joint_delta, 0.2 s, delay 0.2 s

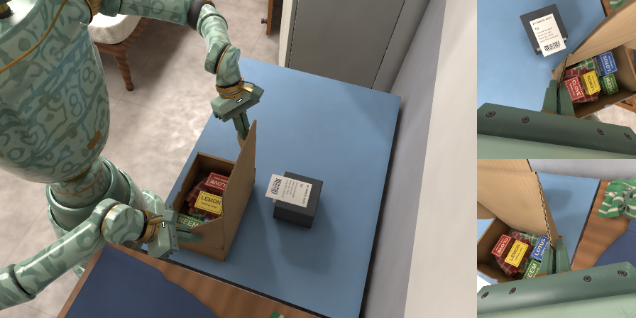R joints 42 49 -49 119 57 -66 45, 524 -162 177, 63 39 -67, 53 -85 1, 3. L joints 67 36 -60 106 90 -102 59, 536 130 213, 36 -22 -91, -53 -85 0, 3. Torso joints 347. Base. Camera 751 -496 1063, -20 53 -83, 94 35 0

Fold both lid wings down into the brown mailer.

R477429501534400341707502 L511471476516476439692502 B500500500
